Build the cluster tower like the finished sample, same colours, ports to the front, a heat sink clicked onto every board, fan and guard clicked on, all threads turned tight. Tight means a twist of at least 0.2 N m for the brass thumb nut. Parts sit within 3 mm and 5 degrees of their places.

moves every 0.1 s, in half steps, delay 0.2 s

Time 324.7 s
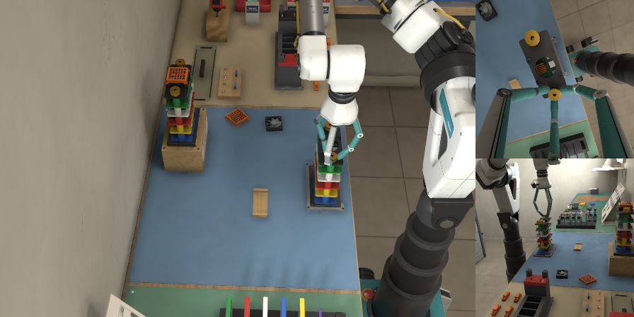C549 R554775481500600500550500414020t500483699i514508699m485508699e548681566

Ri492496497m510495497
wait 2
R502498499t500505499i494497498m507497498
Rt500502499i498499499m502499499
Rt500499500i501500500m499500500
Rt500499500i501501500m499500500
Rt500498500i501501500m499501500
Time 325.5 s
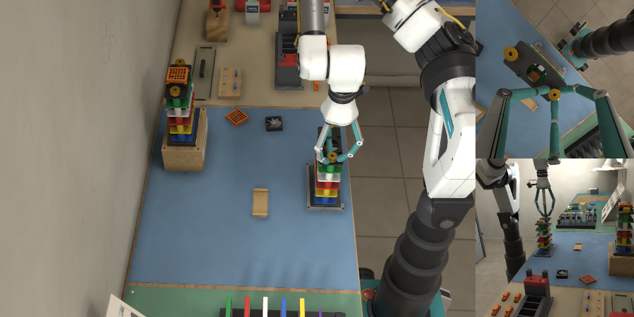C549 R554775481500600500520500402023t500482699i515509699m484508699e549679565

Rt500497500i502501500m498501500
Ri502501500
Rt500499500i503501500m498502500
R501498496500496500500i503501500
R501498496500472500500t500499500m499501500
R503498497500442500500t500499501e502512511
R502498499500404500500
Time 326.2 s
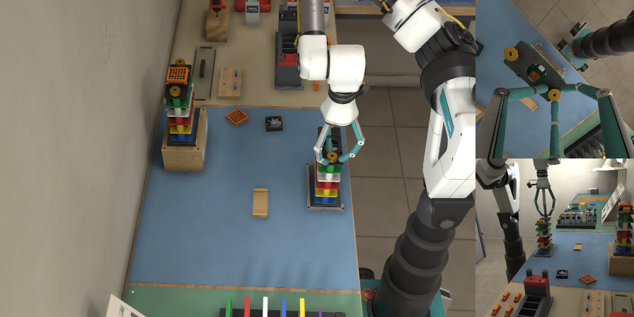C549 R554775481500600500521500402031t500478699i519511699m481511699e549679565

R502498499500378500500i500501500
R503498497500362500500e495534513
R502498499500356500500
R503498497500356500500
R503498497500354502500e497530512
